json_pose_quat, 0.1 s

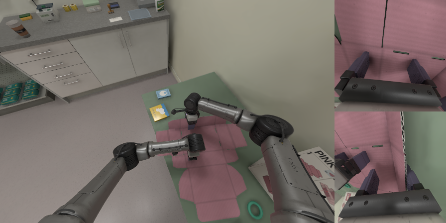R 491 -139 58, -33 -4 -94, 94 10 -34, 62. L 339 -133 15, 0 0 -100, 99 11 0, 94. Base. Head 0 62. Camera 225 0 714, 47 0 -88, 0 -100 0
{"right": {"position": [0.491, -0.139, 0.058], "rotation": [0.113, -0.657, -0.734, 0.128], "gripper": 0.062}, "left": {"position": [0.339, -0.133, 0.015], "rotation": [0.001, 0.668, 0.744, 0.000], "gripper": 0.094}, "base": [0.000, 0.000, 0.000], "head": [0.002, 1.081]}

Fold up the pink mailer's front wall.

{"right": {"position": [0.487, -0.140, 0.046], "rotation": [0.062, -0.662, -0.744, 0.069], "gripper": 0.054}, "left": {"position": [0.339, -0.131, 0.002], "rotation": [0.001, 0.666, 0.746, 0.000]}, "head": [0.005, 1.080]}
